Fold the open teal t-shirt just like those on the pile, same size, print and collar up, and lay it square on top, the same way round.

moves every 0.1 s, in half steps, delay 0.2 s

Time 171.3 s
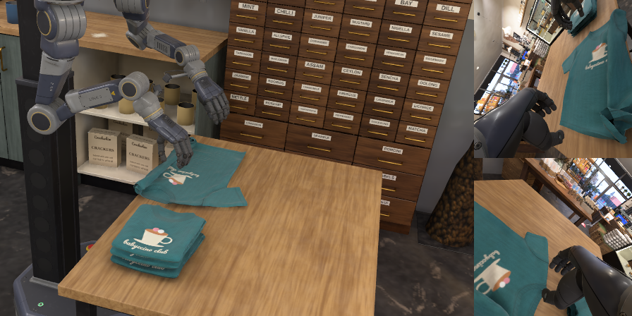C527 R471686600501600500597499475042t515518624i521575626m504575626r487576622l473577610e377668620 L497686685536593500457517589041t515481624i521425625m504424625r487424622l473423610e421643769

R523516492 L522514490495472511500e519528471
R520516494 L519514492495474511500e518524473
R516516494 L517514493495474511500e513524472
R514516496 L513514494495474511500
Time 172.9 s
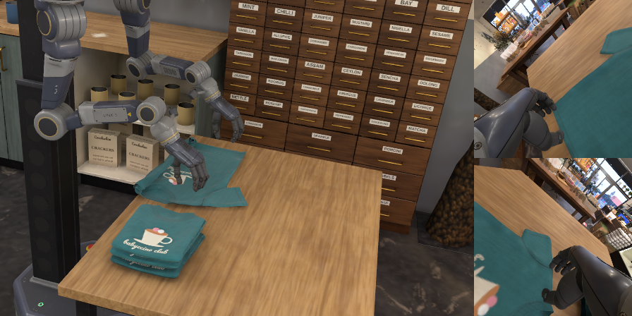C527 R483701596501600500597499475042t515518624i521575626m504575626r487576622l473577610e382670615 L508701681505600501406504534041t515481624i521425625m504424625r487424622l473423610e425663744

R498508501 L499508498498490504500
R499504498
hold
hold
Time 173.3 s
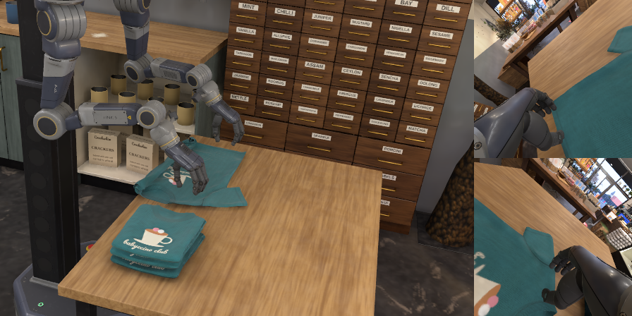C527 R483704596501600500597499475042t515518624i521575626m504575626r487576622l473577610e382670616 L508704680501600499403501525041t515481624i521425625m504424625r487424622l473423610e424665740

R498498501
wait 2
R497498502
hold
R498498501
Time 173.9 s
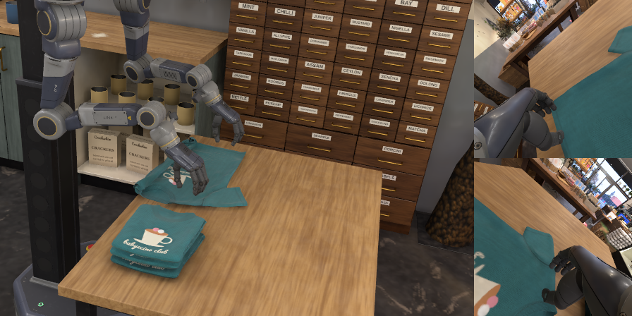C527 R483704596501600500597499475042t515518624i521575626m504575626r487576622l473577610e382670616 L508704680501600499403501525041t515481624i521425625m504424625r487424622l473423610e424665740

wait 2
R500504500 L498504501
R499508498 L498508501
R499510498 L500510500
R499514498 L500512500
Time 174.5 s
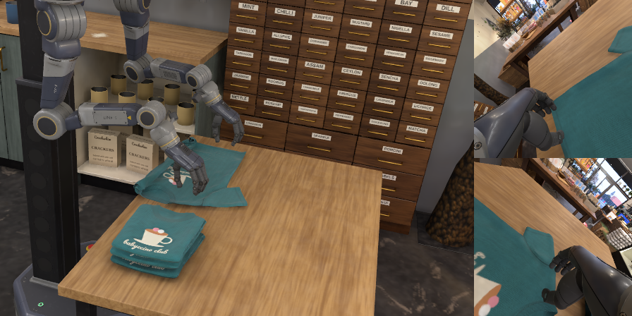C527 R483704597501600500597499475042t515518624i521575626m504575626r487576622l473577610e382670616 L508704680501600499403501525041t515481624i521425625m504424625r487424622l473423610e424665740

R499516498 L499516498
R499516498 L500516500502502499500
R499516498 L500516500
R499514498 L499514498
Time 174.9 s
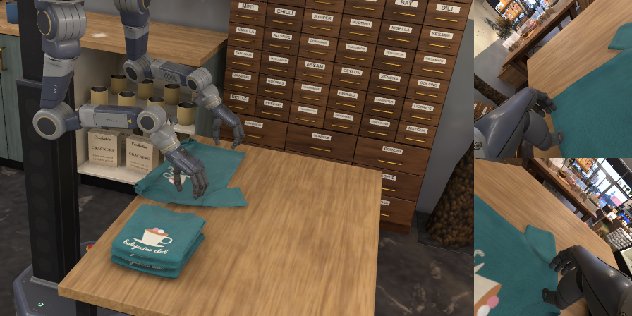C527 R483707596501600500597499475042t515518624i521575626m504575626r487576622l473577610e381669616 L508707680501600499403501525041t515481624i521425625m504424625r487424622l473423610e424664740

R499510498 L499512498
R499508498 L500508500
hold
R500500500 L497500499
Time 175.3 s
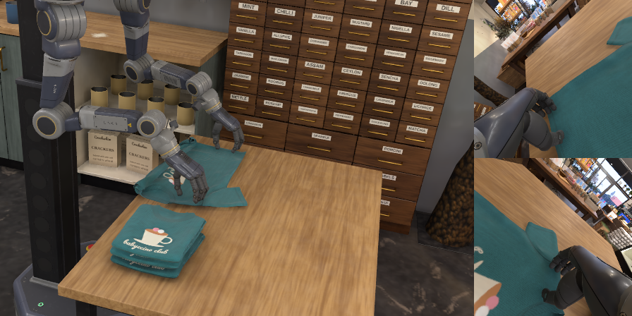C527 R483710596501600500597499475042t515518624i521575626m504575626r487576622l473577610e381669616 L509711680502600500403502526041t515481624i521425625m504424625r487424622l473423610e424665740

hold
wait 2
R497502499 L498502501
R497508499
R497510499 L498502501
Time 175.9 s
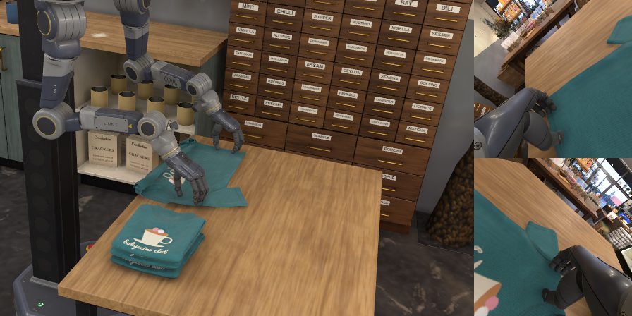C527 R483711596501600500597499475042t515518624i521575626m504575626r487576622l473577610e381669616 L509711680502600500403502526041t515481624i521425625m504424625r487424622l473423610e424665740

R497508499
R497512499 L499502498
Rt500501501 L499502498
R497512499 L499502498
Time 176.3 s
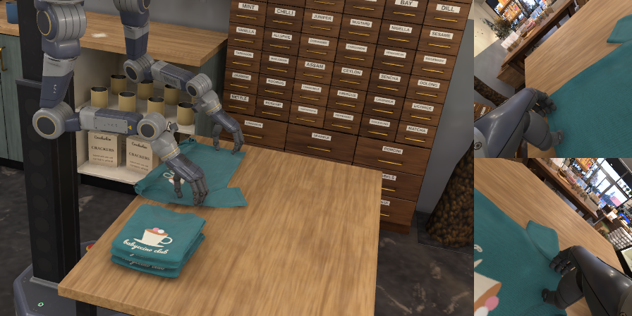C527 R483712596502600499597498475042t515518624i521575626m504575625r487576622l473577610e381669617 L509712681502600500403502526041t515481624i521425625m504424625r487424622l473423610e424664740

L499504498
R497512499 L499504498t500501500
Rm501500500
R497510499 L500506500
